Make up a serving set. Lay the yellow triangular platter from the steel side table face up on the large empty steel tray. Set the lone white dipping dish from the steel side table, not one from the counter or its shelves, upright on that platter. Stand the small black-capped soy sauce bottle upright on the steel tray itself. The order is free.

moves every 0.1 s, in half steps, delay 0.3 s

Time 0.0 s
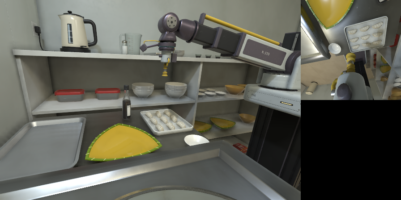C516 R512516402500600500467500595040e536473408

hold
R495506495
R486516488
R473532480
R461546470
R452558461
R444566454
R442570452
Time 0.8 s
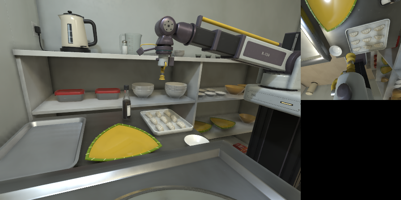C516 R508521399500600500467500594040e533476406

R440572453
R442570452
R442570452
R442572452
R440572453
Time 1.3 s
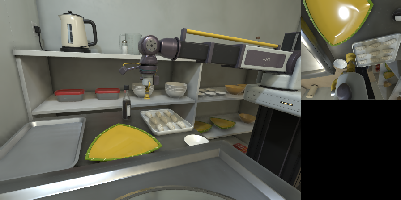C516 R493540387500600500467500595040e518491396

R447568458
R456566462
R467556473
R479544485
R491526495
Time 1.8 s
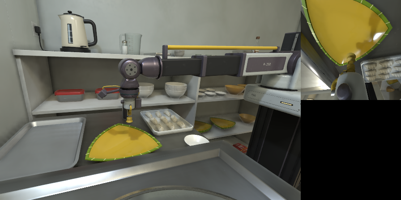C516 R477560374500600500467500595040e500510382

R498512498
hold
hold
hold
R500516500500500500460
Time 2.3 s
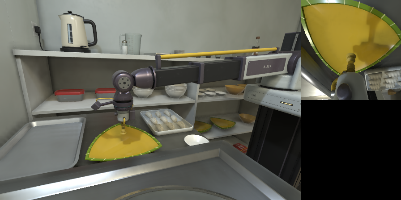C516 R474567372500600500467500595040e497516380

R500532500
R500546500
R500550500
R500546500
R500532500
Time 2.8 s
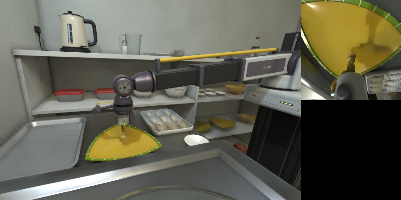C516 R474571372500600500467500595000e497519380

R500520500
R500516500
R500510500
hold
hold
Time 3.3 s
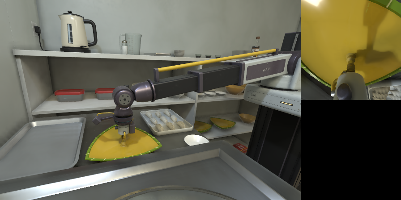C516 R474580371500600500467500595000e497528380

R500502500
R500490500
R500468500
R502448500
R500446500
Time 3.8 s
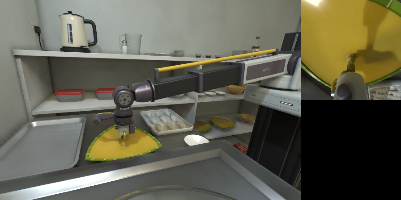C516 R474580371500600500467500595000e497527380

R500456500
R500474500
R500488500
hold
hold
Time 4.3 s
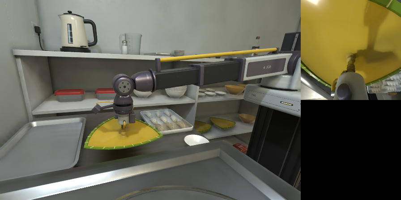C516 R474569371500600500467500595000e498519380

R488496498
R473494494
R452494491
R435494488
R416496482
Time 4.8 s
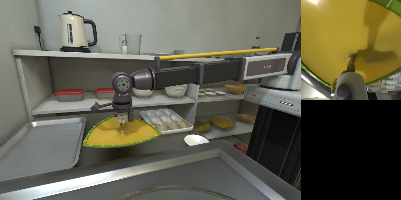C516 R471568371500600500467500595000e495517379

R404498478
R397500477
R395500478
R397498477
R397498477
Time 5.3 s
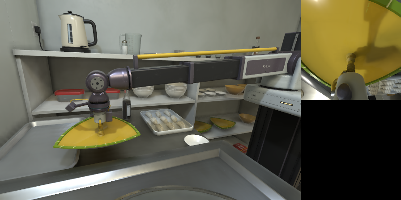C516 R452567367500600500467500595000e478517376

R397498477
R396500480
R402506481
R412516481
R439534487
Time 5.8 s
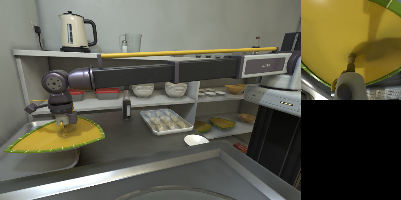C516 R424567361500600500467500594000e450517369

R469546495
R490542500
R498530500
R500518500
R502512500
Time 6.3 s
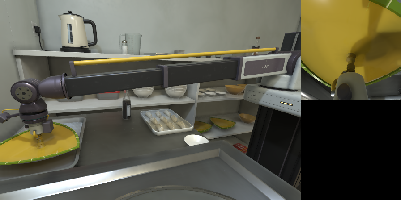C516 R407575357500600500467500595000e431523365

hold
hold
hold
R500502500500500500530
R500500500
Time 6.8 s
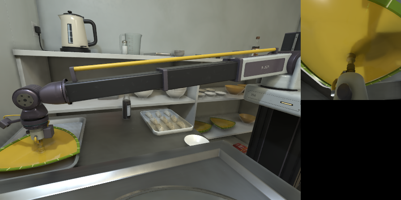C516 R407579357500600500467500595000e431528365

R500496500
R500490500
R502472500
R506452501
R527434504
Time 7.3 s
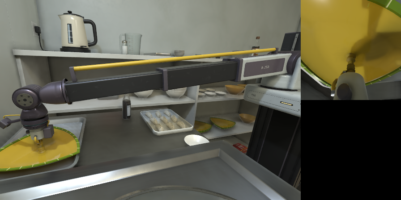C516 R407579357500600500467500595040e431528365

R552430506
R580448510
R599470513
R609490514
R611498513
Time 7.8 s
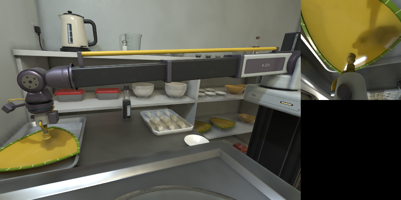C516 R415564358500600500467500595040e437516366

R609502514
R609502514
R611500513
R612500515
R612500515
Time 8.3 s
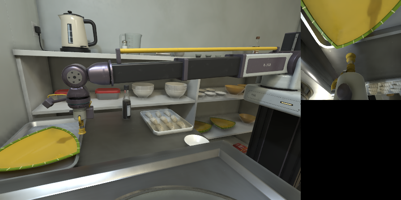C516 R444562362500600500467500595040e465512370

R611500513
R609498514
R609500514
R610500516
R609500514
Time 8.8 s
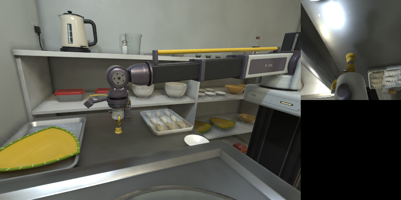C516 R474562366500600500467500595040e494512374

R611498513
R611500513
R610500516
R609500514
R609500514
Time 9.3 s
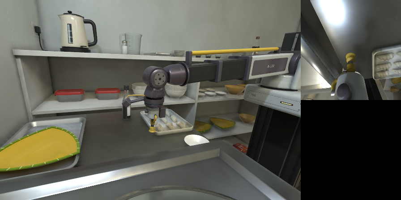C516 R504562369500600500467500595040e524512379

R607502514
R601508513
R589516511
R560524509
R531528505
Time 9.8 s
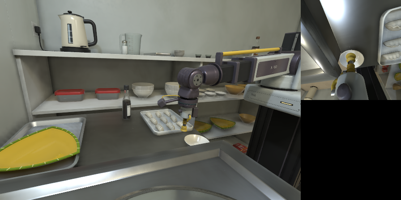C516 R533563373500600500467500595040e552512384

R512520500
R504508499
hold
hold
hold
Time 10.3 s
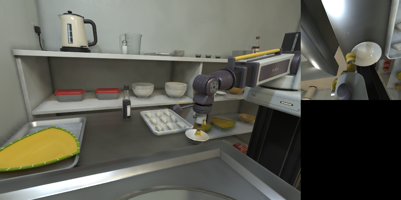C516 R544568375500600500467500595040e566516387

R504500516500500500460
R509502533
R514506552
R517516558
R513536543
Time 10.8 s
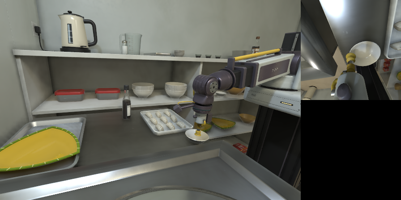C516 R545568377500600500467500595040e567516388

R507552519
R501550504
R500534500
R500522500
R500516500
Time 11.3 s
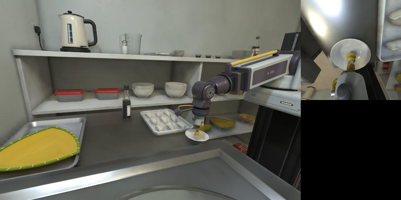C516 R548578387500600500467500595000e570524397

R500512500
hold
hold
R500504500
R500496500
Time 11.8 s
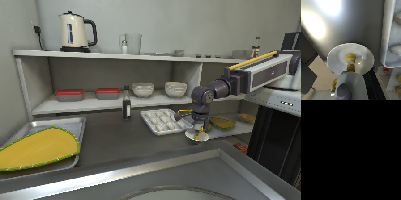C516 R548581387500600500467500595000e570526397

R500480500
R500462500
R500450500
R500446500
R500454500
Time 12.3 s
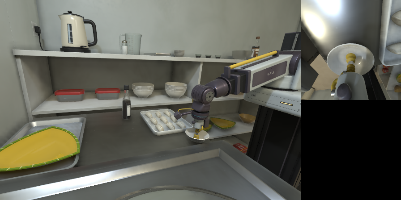C516 R548578387500600500467500595000e570525397

R500468500
R500482500
R500492500
hold
hold
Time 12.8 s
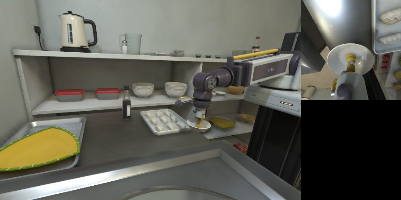C516 R548567387500600500467500595000e570515397

R487498496
R471496494
R448496490
R431494486
R412496481
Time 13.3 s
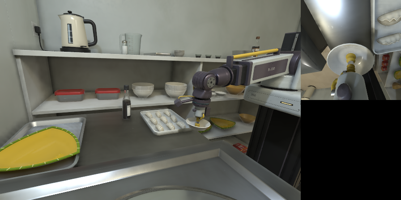C516 R546566386500600500467500595000e570514397

R400498479
R393500478
R391500478
R393500478
R391500478
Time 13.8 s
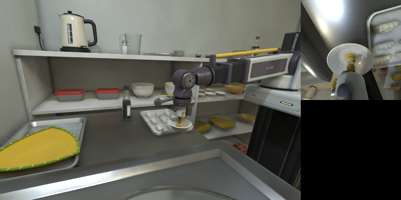C516 R524565382500600500467500595000e550514392

R391500478
R391500478
R391500476
R393500476
R393500478
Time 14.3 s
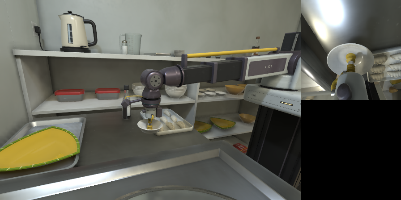C516 R495565376500600500467500595000e522514385

R391500478
R391500478
R391500478
R391500478
R393498476
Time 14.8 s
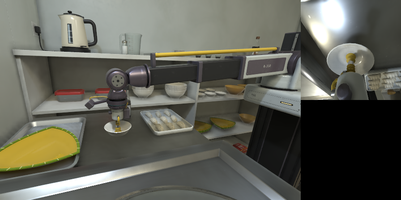C516 R466565370500600500467500595000e493515379

R393498476
R391500478
R391500478
R393500478
R397510477
